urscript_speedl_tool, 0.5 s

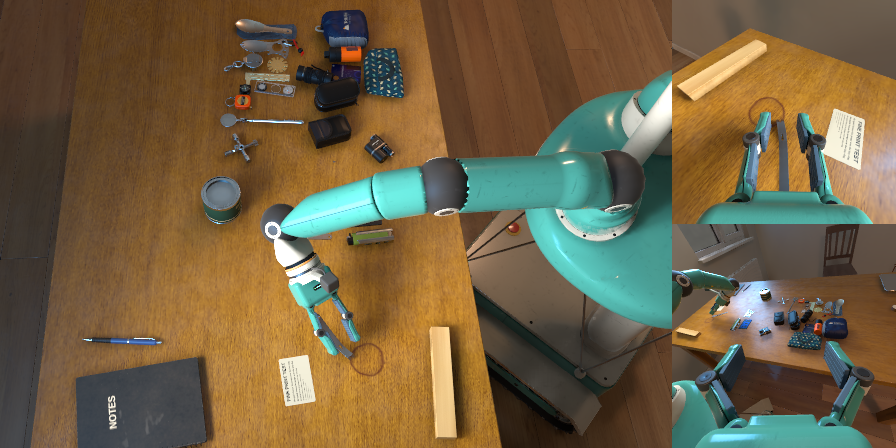R 417 955 1104, -87 31 -38, -36 14 92, 96. L 82 1196 417, 48 50 -72, -83 0 -56, 34. Camera 1239, 5 88 48, 100 -6 0

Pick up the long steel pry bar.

speedl(in_tool([0.000, 0.000, 0.000, 0.00, 0.00, 0.00]), a=5) # right
rq_move(0) # right
speedl(in_tool([-0.037, -0.003, 0.022, 0.00, 0.00, 0.00]), a=5) # left
rq_move(165) # left
